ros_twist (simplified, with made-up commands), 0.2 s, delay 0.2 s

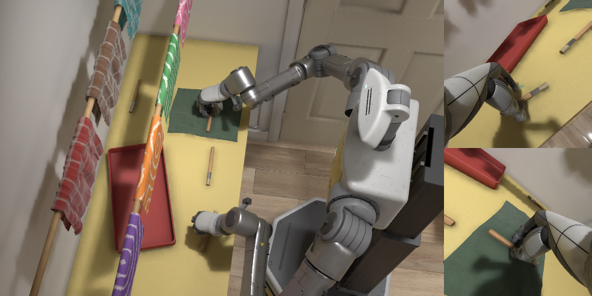R 582 -244 781, 0 0 -100, 99 15 0, 11, tips 16 34 135, 26 61 136, 6 61 135, -11 57 131. L 462 192 787, 0 0 -100, -100 6 0, 14, tips 16 -29 122, 18 -72 123, 6 -47 81, -11 -44 72. Base. Camera 265 745 2441, 13 -46 -88, -96 -27 0

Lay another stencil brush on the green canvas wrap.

right_twist: {linear: {x: 0.000, y: 0.000, z: 0.000}, angular: {x: 0.00, y: 0.00, z: 0.00}}
right_gripper: {position: 0.024}
right_thumb: {thumb_x: -0.005, thumb_y: -0.022, thumb_z: -0.006}
right_index: {index_x: 0.000, index_y: 0.039, index_z: -0.005}
right_middle: {middle_x: 0.000, middle_y: 0.038, middle_z: 0.000}
right_ring: {ring_x: 0.000, ring_y: 0.044, ring_z: 0.000}
left_twist: {linear: {x: 0.000, y: 0.001, z: -0.033}, angular: {x: 0.00, y: 0.00, z: 0.00}}
left_gripper: {position: 0.014}
left_thumb: {thumb_x: 0.000, thumb_y: 0.000, thumb_z: 0.000}
left_index: {index_x: 0.000, index_y: 0.000, index_z: 0.000}
left_middle: {middle_x: 0.000, middle_y: 0.000, middle_z: 0.000}
left_ring: {ring_x: 0.000, ring_y: 0.000, ring_z: 0.000}
cmd_vel: {linear: {x: 0.000, y: 0.000}, angular: {z: 0.00}}
